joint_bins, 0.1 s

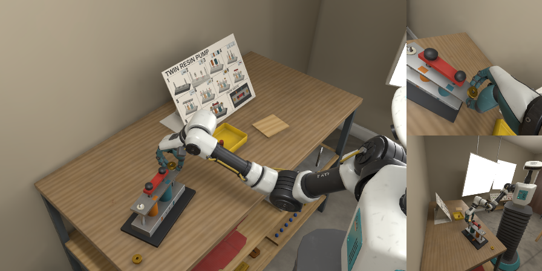R joints 29 19 93 13 -85 10, 567 -364 139, 1 0 -100, 98 -19 0, 34, tips 15 22 124, 24 71 125, 6 71 125, -10 40 66, -22 39 59. Torso joints 383. Base. Camera 255 481 1061, 18 -73 -66, -97 -24 0

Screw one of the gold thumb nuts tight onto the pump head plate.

128 130 128 133 128 124 89 128 128 128 128 128 128 129 129 128 128 128 129 128 128 128 128 128 128 128
